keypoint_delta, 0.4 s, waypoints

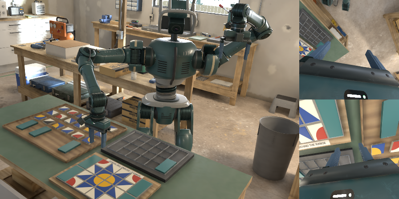R -188 685 1156, 0 100 0, -85 0 53, 57. L 415 292 1354, 0 100 -1, 100 0 5, 110. Base. Camera 750, 3 37 93, 100 -7 0

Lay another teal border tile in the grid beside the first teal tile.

R384513529500500502499499500 L500500500 B500500500
